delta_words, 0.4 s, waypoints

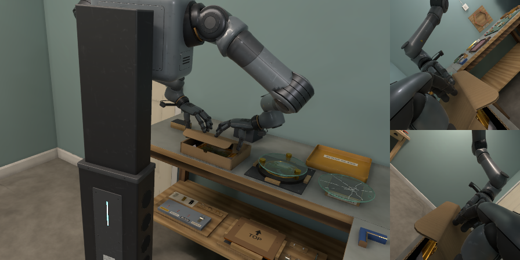R 180 512 1210, -33 92 22, -84 -39 38, 90, tips 17 -7 123, 28 100 125, 6 99 124, -17 99 121. L 48 511 1302, 33 92 -22, -68 39 62, 90, tips 17 7 123, 28 -99 125, 6 -99 125, -17 -99 121. Base. Camera 622, 3 36 93, 100 -7 0

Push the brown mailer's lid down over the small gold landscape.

R left 2 down 3 ccw 1 close 15t498508502i500500499m500500500r500500500 L right 1 down 4 near 3 cw 1 close 16t499492502i500501500m500501500r500500500 B500500500
